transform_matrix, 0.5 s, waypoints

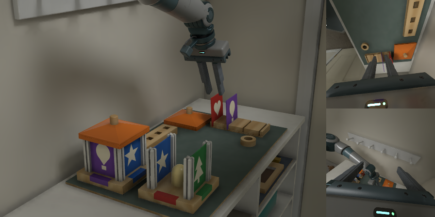R 550 -37 623, 65 57 -50, 66 -75 0, 128. L 626 5 178, 9 -37 -92, 92 38 -6, 30. Camera -307 895 577, 76 -56 -34, -60 -80 -1
right matrix: 0.376 0.662 0.649 0.550 0.329 -0.750 0.574 -0.037 0.866 -0.002 -0.499 0.623; gripper: 0.128
left matrix: -0.372 0.924 0.092 0.626 0.848 0.379 -0.370 0.005 -0.377 -0.060 -0.924 0.178; gripper: 0.030

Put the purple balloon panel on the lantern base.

right matrix: 0.374 0.663 0.649 0.550 0.329 -0.749 0.575 -0.038 0.867 -0.002 -0.498 0.623
left matrix: -0.367 0.927 0.084 0.672 0.851 0.371 -0.373 -0.104 -0.377 -0.065 -0.924 0.145
